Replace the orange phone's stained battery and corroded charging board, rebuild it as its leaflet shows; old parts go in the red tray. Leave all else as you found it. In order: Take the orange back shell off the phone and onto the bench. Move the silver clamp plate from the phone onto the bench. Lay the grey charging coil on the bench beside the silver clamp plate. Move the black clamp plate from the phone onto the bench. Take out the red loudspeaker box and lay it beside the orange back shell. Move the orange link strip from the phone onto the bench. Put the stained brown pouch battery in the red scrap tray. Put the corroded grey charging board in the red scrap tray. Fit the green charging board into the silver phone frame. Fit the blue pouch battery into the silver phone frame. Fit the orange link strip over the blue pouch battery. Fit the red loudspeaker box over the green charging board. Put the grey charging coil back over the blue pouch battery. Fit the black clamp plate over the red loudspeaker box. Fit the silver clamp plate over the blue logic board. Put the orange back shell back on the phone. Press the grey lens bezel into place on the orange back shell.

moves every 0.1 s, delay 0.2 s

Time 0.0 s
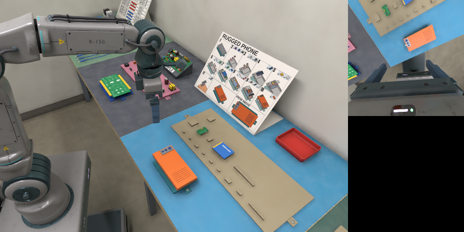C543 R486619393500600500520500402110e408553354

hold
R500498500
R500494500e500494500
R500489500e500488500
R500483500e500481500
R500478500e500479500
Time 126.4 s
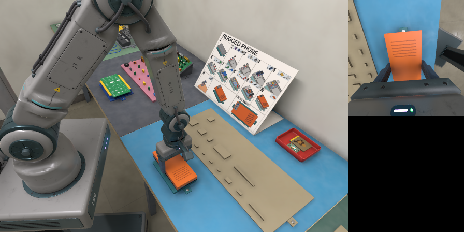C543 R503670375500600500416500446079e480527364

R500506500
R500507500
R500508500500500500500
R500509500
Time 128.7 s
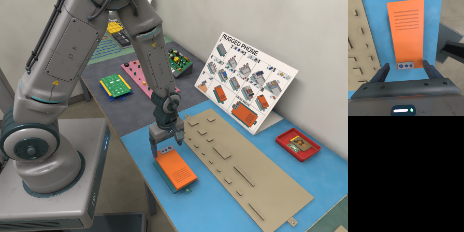C543 R496666391500600500416500446092e473525374

R500500500500500499460
R500502500500500500460
R500503500500500500486
R500504500
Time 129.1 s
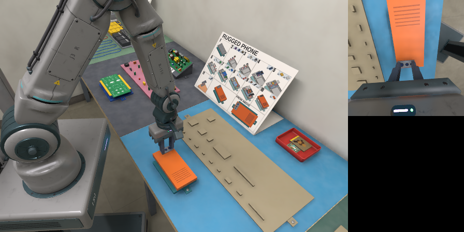C543 R496666391500600500416500446014e472525375

R500503500500500500500
R500504500
R500504500
R500505500
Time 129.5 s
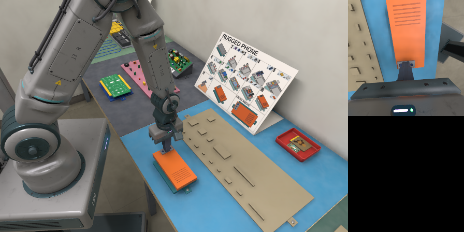C543 R496668392500600500416500446000e473526376

R500506500
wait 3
R500500500
R500493500
R500483499
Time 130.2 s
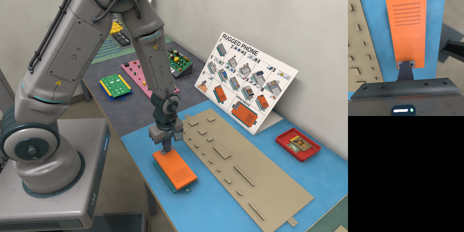C543 R496668391500600500416500446000e474526376

R500474497
R500466493
R501460488500500500540
R501458479500500500540
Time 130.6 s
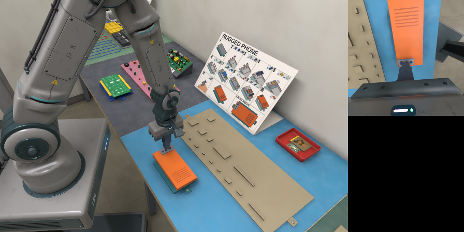C543 R496661391500600500416500446000e467520370

R500461472500500501540
R500467468500500501521
R501472467
R501479472500500500500
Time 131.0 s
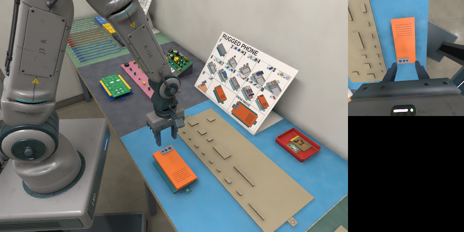C543 R496644382500600500416500446060e453511359

R500485480
R500493489
hold
hold
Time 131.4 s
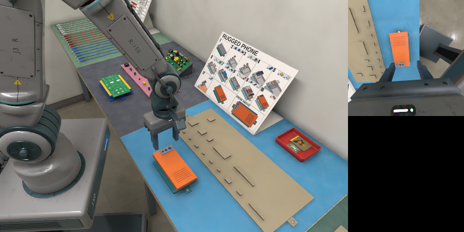C543 R496637372500600501416500446060e446508354

hold
hold
hold
hold
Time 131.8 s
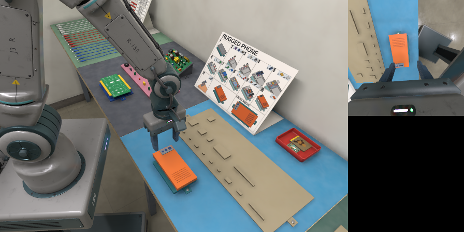C543 R496636371500600500416500447060e446508354

hold
hold
hold
hold
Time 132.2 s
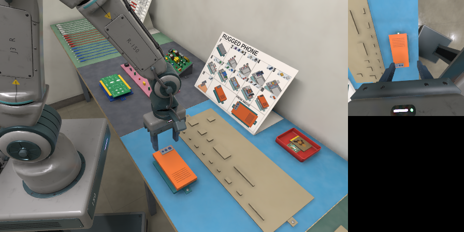C543 R496636371500600500416500446060e446508354

hold
hold
hold
hold
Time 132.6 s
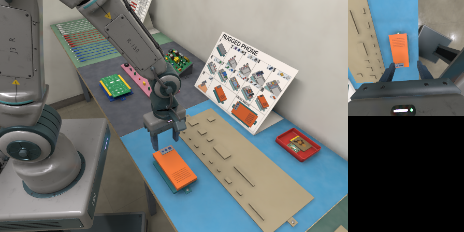C543 R496636371500600500416500446060e446508354

done
